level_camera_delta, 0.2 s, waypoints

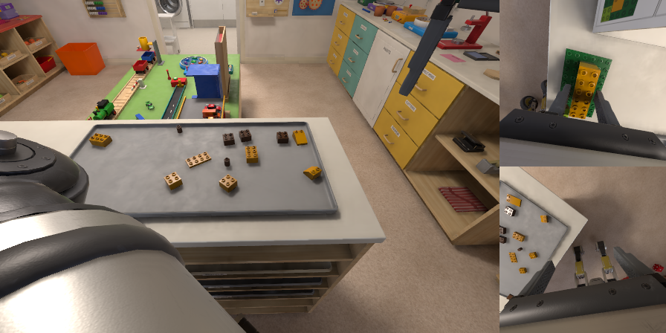R 228 112 202, 0 100 0, 76 0 -65, 110. L -620 369 272, 0 100 0, 1 0 100, 44. Base. Head 40 46. Camera 429, 0 72 70, 100 0 0

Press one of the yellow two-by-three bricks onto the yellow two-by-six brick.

R500500500 L499499500500500500500 B500500500 E499500
